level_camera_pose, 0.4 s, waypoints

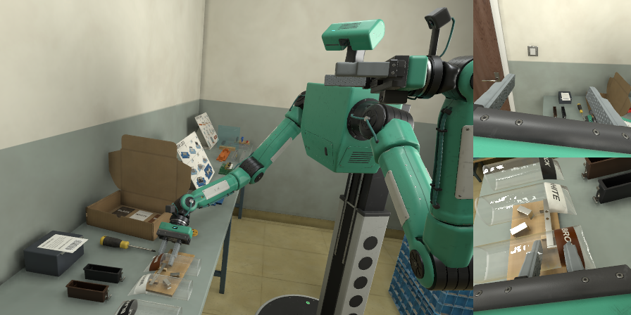R -179 597 807, -16 60 -78, -98 -2 18, 31. L 173 -19 517, -98 7 16, 17 13 98, 110. Base. Camera 623, 3 27 96, 100 -9 0
R455649452484560422402498518031 L543495379402507516517513598110 B500500500

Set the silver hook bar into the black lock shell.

R455649451484560421402499518000
